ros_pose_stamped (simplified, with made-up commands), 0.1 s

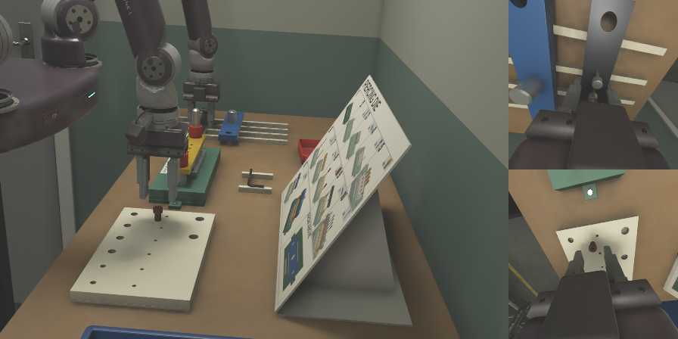R 366 -165 75, -1 0 -100, 100 7 -1, 40. L 310 437 14, 0 -1 -100, -100 -6 0, 42. Base. Camera 632 -1059 482, -10 93 -36, 99 13 5
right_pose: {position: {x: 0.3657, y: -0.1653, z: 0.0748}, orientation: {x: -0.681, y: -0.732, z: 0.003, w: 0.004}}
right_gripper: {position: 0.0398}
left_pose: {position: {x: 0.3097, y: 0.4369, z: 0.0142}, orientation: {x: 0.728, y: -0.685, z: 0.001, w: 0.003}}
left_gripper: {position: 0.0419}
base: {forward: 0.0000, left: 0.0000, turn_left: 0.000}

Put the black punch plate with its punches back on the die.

left_pose: {position: {x: 0.3099, y: 0.4379, z: 0.0288}, orientation: {x: 0.728, y: -0.686, z: 0.000, w: 0.003}}
left_gripper: {position: 0.0319}
